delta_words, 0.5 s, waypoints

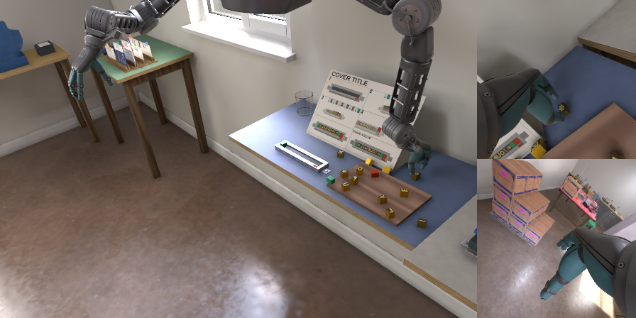R -544 461 1184, 0 100 0, -69 0 -72, 96, tips 15 -12 123, 21 106 124, 4 106 125, -13 107 122. L 510 856 1078, 0 100 0, -88 1 -48, 19, tips 15 -23 124, 15 -71 125, 7 -43 74, -10 -41 65. Base. Camera 891, -8 56 83, 99 14 0

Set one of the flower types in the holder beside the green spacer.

R right 0 L down 19 ccw 2 close 10t500493500i500508500m500500499r500500500
